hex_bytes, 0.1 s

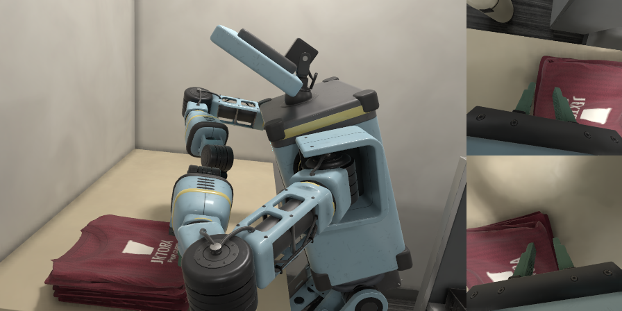R -44 504 878, -12 99 0, 99 12 -8, 34. L -59 503 701, -8 100 1, -98 -8 17, 34. Base. Camera 617, 3 31 95, 100 -9 0

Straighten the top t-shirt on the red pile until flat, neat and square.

7D27BE7837E27F1804B1581E835788800800800B1D800800800
